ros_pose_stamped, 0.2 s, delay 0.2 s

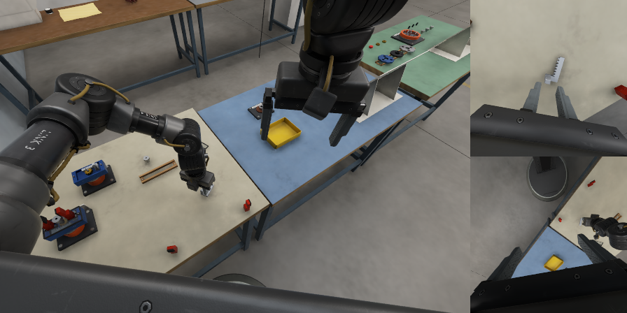R 379 -75 493, 0 0 -100, 0 100 0, 110. L 467 180 56, 0 0 -100, -27 -96 0, 30. Camera 123 9 763, 59 7 -81, 12 -99 0
right_pose: {position: {x: 0.3793, y: -0.0749, z: 0.4931}, orientation: {x: 0.000, y: -1.000, z: 0.000, w: 0.000}}
right_gripper: {position: 0.1100}
left_pose: {position: {x: 0.4672, y: 0.1797, z: 0.0556}, orientation: {x: -0.991, y: 0.136, z: -0.001, w: 0.002}}
left_gripper: {position: 0.0300}

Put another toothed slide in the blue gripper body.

right_pose: {position: {x: 0.3792, y: -0.0750, z: 0.4931}, orientation: {x: 0.000, y: -1.000, z: 0.000, w: 0.000}}
left_pose: {position: {x: 0.4755, y: 0.1815, z: 0.0340}, orientation: {x: -0.990, y: 0.140, z: -0.001, w: 0.002}}
